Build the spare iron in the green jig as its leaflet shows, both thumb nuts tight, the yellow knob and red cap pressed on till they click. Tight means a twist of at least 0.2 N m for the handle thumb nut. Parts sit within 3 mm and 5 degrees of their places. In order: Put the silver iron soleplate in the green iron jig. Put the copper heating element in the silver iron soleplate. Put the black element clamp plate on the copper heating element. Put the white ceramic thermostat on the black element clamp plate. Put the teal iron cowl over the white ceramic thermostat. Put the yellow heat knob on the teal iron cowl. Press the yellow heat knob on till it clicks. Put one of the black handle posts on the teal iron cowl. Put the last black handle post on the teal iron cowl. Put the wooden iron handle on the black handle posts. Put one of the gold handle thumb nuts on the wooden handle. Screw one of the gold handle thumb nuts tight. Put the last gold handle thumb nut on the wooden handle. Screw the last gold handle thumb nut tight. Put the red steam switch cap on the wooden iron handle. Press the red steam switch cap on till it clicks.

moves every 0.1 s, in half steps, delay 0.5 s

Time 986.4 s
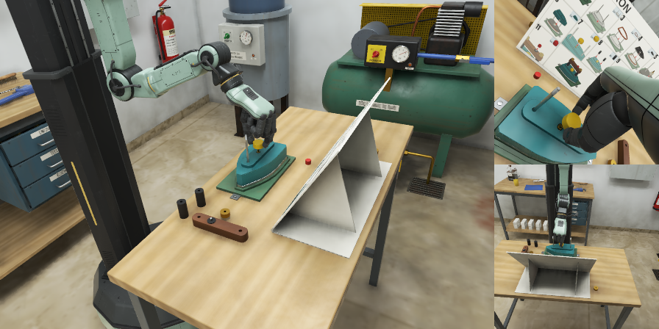C532 R499623479495600494586501450014t520532649i520578650m508553576r486552567e397590527

R503522500
R500518500
R500510500
R500502500
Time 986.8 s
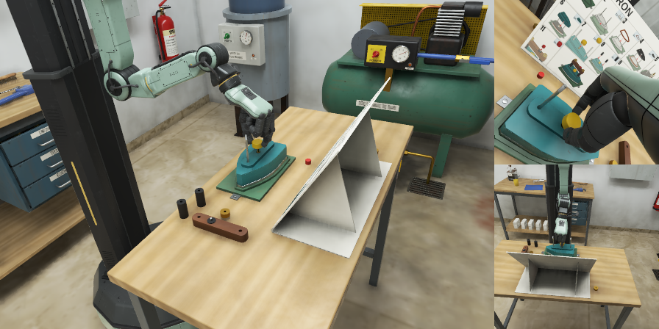C532 R499624481496600492588499452014t520532649i520578650m508553576r486552567e395590527

R500500500
Rt500510497m500501500
Rt500508498i501492498
Rt500503499i500497499m499500500
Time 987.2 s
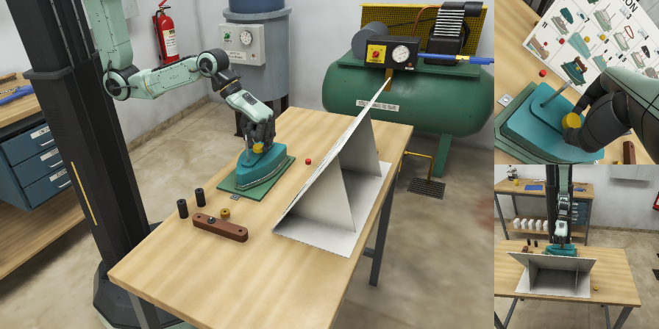C532 R499628481497600493588499452014t520532649i520578650m508553576r486552567e395590528

Rt500499500i500501500m500499500
R499498502i500501500
Rt501499500i500501500
R500500500t501499500i500501500
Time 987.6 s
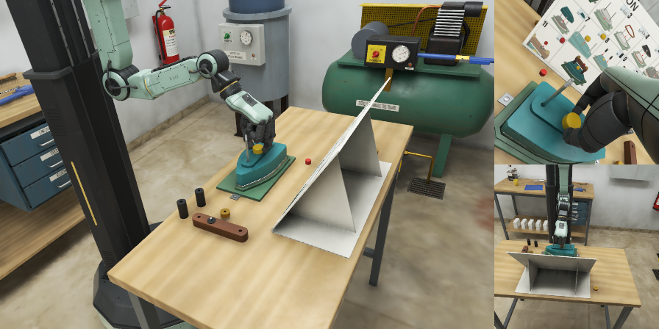C532 R499628481497600493588499452015t520532648i520578650m508554576r486552567e394590528

Rt500496500i499503500
Rt500494500i499507499m500499505r500498504
Rt499496500i499506499m500499508r500497507
Ri500503500m500498509r500497508
Rm499500508r500499507
